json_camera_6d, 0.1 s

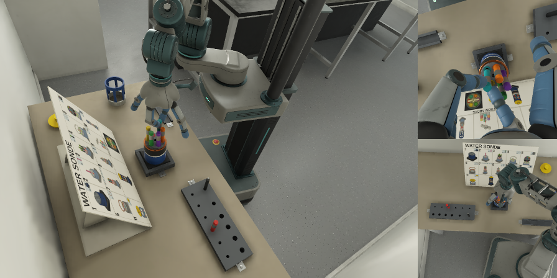R -157 -59 835, -16 63 76, -47 63 -62, 7, tips 0 -14 156, 97 0 156, 0 13 157, -98 0 156. Camera 819, 16 -63 -76
{"arm": {"position": [-0.157, -0.059, 0.835], "rotation": [0.870, 0.454, -0.193, -0.467, 0.631, -0.619], "gripper": 0.007, "thumb": [0.000, -0.014, 0.156], "index": [0.097, 0.000, 0.156], "middle": [0.000, 0.013, 0.157], "ring": [-0.098, 0.000, 0.156]}}

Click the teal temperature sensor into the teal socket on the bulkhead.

{"arm": {"position": [-0.159, -0.056, 0.840], "rotation": [0.870, 0.455, -0.193, -0.467, 0.632, -0.618], "gripper": 0.000, "thumb": [0.000, 0.003, 0.146], "index": [0.097, 0.000, 0.156], "middle": [0.000, -0.014, 0.138], "ring": [-0.098, 0.000, 0.156]}}
